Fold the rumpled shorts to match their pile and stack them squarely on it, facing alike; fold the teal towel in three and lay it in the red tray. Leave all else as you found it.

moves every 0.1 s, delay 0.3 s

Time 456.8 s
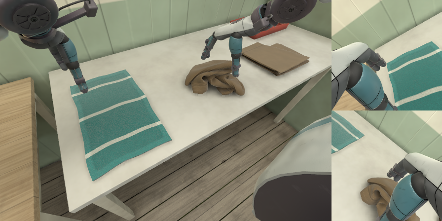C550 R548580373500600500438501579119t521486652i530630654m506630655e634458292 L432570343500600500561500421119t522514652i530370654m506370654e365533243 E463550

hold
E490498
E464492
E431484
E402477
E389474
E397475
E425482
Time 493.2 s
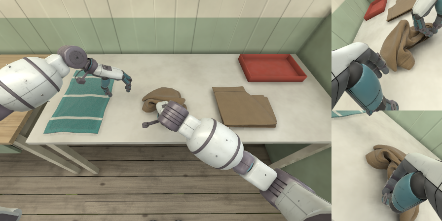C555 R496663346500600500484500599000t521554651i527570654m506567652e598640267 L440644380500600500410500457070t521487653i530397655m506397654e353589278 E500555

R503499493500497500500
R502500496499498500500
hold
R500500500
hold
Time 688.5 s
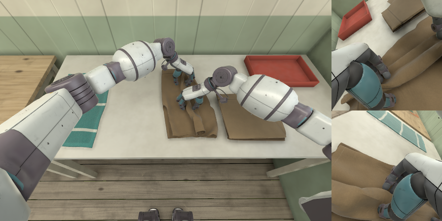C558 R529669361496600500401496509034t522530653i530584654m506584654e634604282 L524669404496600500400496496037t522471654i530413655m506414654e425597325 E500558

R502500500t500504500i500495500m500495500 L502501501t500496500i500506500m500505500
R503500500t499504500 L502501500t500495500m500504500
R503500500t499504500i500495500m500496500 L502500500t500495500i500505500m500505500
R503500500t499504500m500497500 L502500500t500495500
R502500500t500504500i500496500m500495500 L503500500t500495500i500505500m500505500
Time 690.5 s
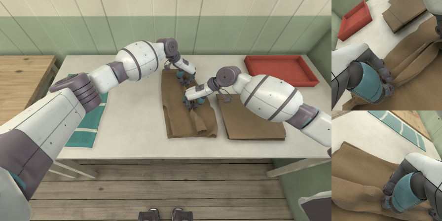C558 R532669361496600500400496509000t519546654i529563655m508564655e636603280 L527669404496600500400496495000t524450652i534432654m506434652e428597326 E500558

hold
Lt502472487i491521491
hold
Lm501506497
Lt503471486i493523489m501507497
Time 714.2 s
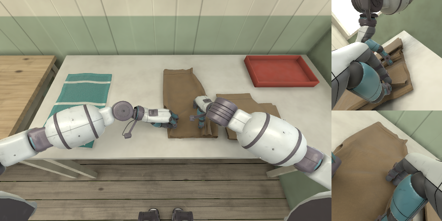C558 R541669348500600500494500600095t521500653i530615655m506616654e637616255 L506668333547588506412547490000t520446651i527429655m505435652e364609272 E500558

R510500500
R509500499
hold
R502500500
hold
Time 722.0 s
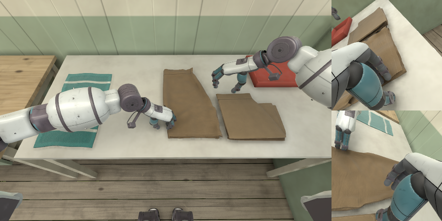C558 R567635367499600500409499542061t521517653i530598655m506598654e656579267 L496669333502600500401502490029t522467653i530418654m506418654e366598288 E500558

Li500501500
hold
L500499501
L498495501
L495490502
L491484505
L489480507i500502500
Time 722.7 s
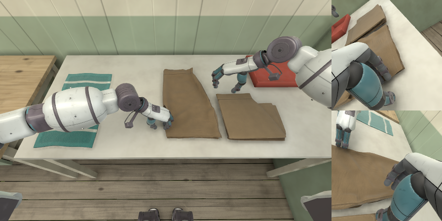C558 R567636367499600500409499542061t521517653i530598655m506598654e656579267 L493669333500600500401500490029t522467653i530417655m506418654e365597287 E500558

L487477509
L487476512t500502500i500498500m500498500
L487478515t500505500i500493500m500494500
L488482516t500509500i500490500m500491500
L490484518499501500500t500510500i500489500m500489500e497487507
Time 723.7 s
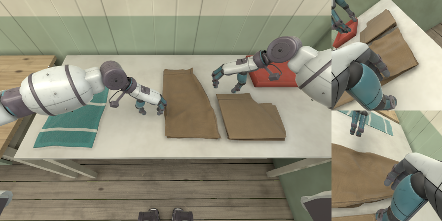C558 R567635367499600500409499542061t521517653i530598655m506598654e656579267 L482651344500600500400500491052t522478653i530406655m506405654e359585289 E500558

L492491533500501500500
L493492534500501500500
L494494533
L495496530500501501500e511496514
L496498524e509496512
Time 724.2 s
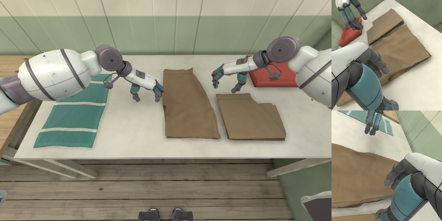C558 R568635367499600500409500542061t521517653i530598655m506598654e656579267 L478644359500600500400500494070t521487653i530397655m506397654e361583294 E500558

L498499517501501500500e507498508
L499501508
hold
hold
hold
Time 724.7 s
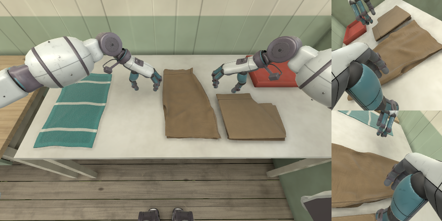C558 R567636367499600500409500542061t521517653i530598655m506598654e656579267 L475643373500600499400500496070t521487653i530397655m506397654e366582300 E500558

R499500501500501500500t500498500i500502500m500502500 L502500500500498500500
R498500502500503499500t500495500i500505500m500505500 L505500500500495500500
R496501503500506500500i500505500 L508501499500491500500
R495501503500508500500 L510501499500488500500
R494502503500509500500 L512501499500485500500
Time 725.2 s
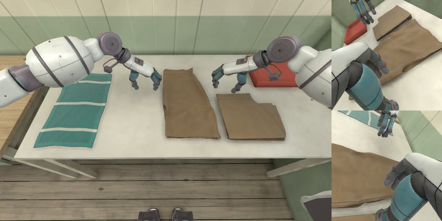C558 R567635367499600500409499542061t521517653i530598655m506599654e656579267 L475643374500600500400500495070t521487653i530397655m506397654e366582301 E500558

R493503504500510500500 L514502498500484500500
R493505505500511500500 L515504498501483500500
R493506505501511500500 L515504499501483500500
R493506504501511500500 L514504499501483500500e503504501
R493506503500511500500 L514504499501483500500
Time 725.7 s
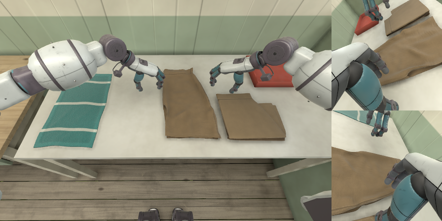C558 R565636369500600499416500554070t521513653i530603655m506603654e656580267 L481643374500600499404500473070t521487653i530397655m506397654e367583300 E500558

R494508503500511500500 L514505499500483500500
R494509503501511500500 L514505499500483500500
R493510503501511499500 L513506499501482500500
R493510503500511499500 L514507499501482500500
R493510502500511500500 L514508499501483500500
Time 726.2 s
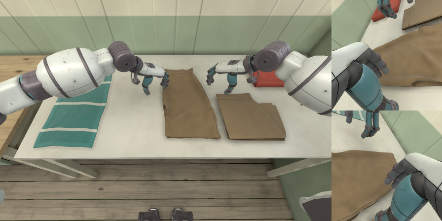C558 R561639371500600499429500570070t521513653i530603655m506603654e654583268 L488645373500600499417499445070t521487653i530397655m506397654e369586300 E500558

R494512501500511500500 L513509499501483500500
R494513501501511500500 L513509499501483500500
R493513501501511500500 L513509499501483500500
R494514501500510500500 L513510499500484500500e519516503
R494516500500510499500 L512512499500485501500
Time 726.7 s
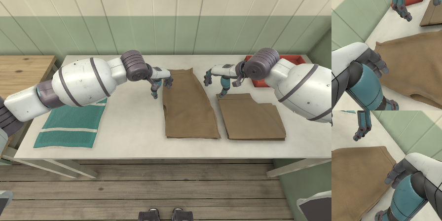C558 R558645372500600499444501583070t521513653i530603655m506603654e651589268 L495649373500600500438500422070t521487653i530397655m506397654e375595300 E500558

R494521501500510499500 L512517500500487501500
R494527500500510500500 L513523499500489501500
R494529500501509500500e490518498 L511525499501491500500
R495527500501508499500 L509524499501493500500
R496522499500506500500 L506519500501495500500
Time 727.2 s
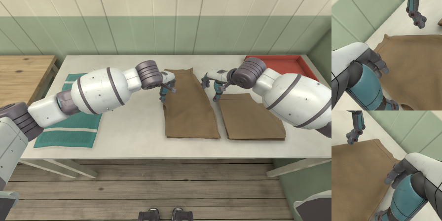C558 R555653373500600499461501592070t521513653i530603655m506603654e647597268 L502655373500600499462500407070t521487653i530397655m506397654e385604301 E500558

R498515500500504500500 L505513500500496501500
R499508500 L503507500
L501503500500499500500
R500500500
hold
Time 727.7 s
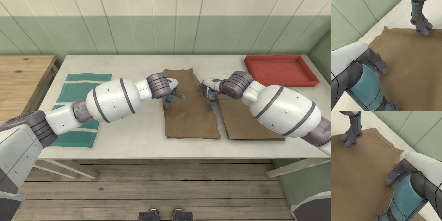C558 R553665372500600499473501596070t521513653i530603655m506603654e642604267 L506665372500600500474500403070t521487653i530397655m506397654e392612299 E500558

R500501500 L500501499
R500502500 L501502499
R500504500 L501504500
R500505500 L500505500
R500505501 L499506500e499499500
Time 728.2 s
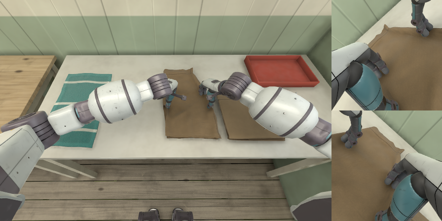C558 R552666372500600500473501596070t521513653i530603655m506603654e642605267 L506666372500600500475500403070t521487653i530397655m506397654e393613299 E500558

R500505500 L500506500
R500505500 L500506500
R500506500 L501505500
R500505500 L500504500
R500505500 L500505500
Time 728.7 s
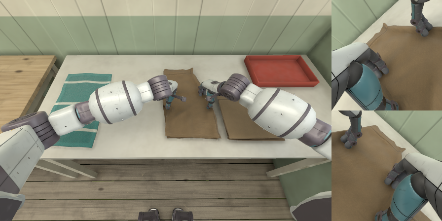C558 R552669372500600500473500596070t521513653i530603655m506603654e641606266 L506669372500600500475500403071t521488653i530397655m506397654e393613299 E500558

R500505500 L500506500
R500499500 L500500500
Lm500500501
hold
hold
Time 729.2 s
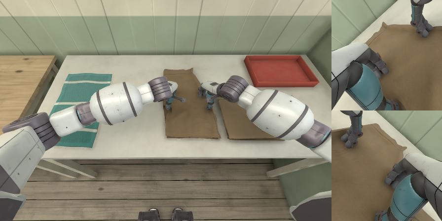C558 R552671373500600500473500596070t521513653i530603655m506603654e641607266 L506670373500600500475500403071t521488653i530397655m506397654e393614299 E500558

hold
hold
R501501500503501501500 L500502500502500500500
R501502500505501501500 L499502499504500499500
R500502499504500501500 L499502498504500499500t500499500
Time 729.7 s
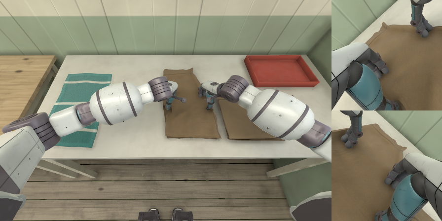C558 R552670372500600500473500596070t521513653i530603655m506603654e641606266 L506670372500600500475500403071t521488653i530397655m506397655e393614299 E500558

R500500500
hold
hold
R500502501 L500503501
R500503501
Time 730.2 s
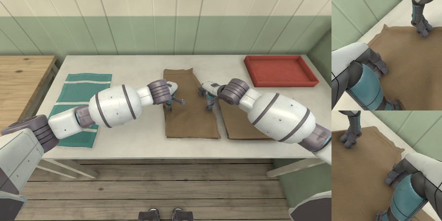C558 R552670373499600504474495596071t521513653i530603655m506603654e642607264 L506670372501600504475504403069t521487653i530397655m506397655e392615297 E500558

Rt500501500
R500504500 L500504501
Lt500501500
hold
R500504501
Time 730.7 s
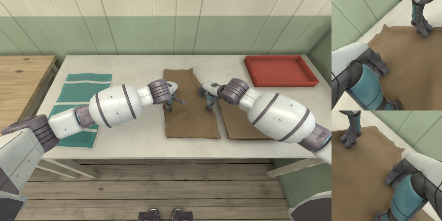C558 R552671373499600504474496596071t521512653i530603655m506603654e642607264 L506670373501600504475504403070t521487653i530397655m506397655e392615297 E500558

Rt500501501
Rt500502500i500499500 Lt500499500i500501500m500501499
Rt501508500i500496500m500498500 Lt500493500i500504500m500503499
Rt501514499i500492499m500496499 Lt500488500i500507500m500504499
Rt501518498i500490499m500494499 Lt501486499i500508499m500505499
Rt501521498i500488499m500492499 Lt501481498i500511499m500506499
Rt501512499m500493500 Lt501487499i500507499m500506500
Rt501505500i500496500m500496500 Lt501493500
Rt500495501i500503501m500500501 Lt500499500i500502500m500504500
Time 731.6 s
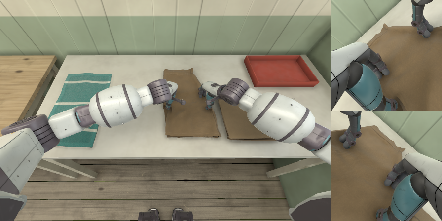C558 R552671373499600504474496596056t521522653i530596654m506600654e641607265 L506670372501600503475503403058t521480653i530403654m506401654e393615298 E500558

Rt499488502i500507501m500503501 Lt500501500m500504500
R501504501t499487502i500508501 Lt500502501i500500501
Rt500486501i500507500m500503500 L500504501m500502501
Rt500488500i500503500m500501500 Lt500502501
R500505499t500489500
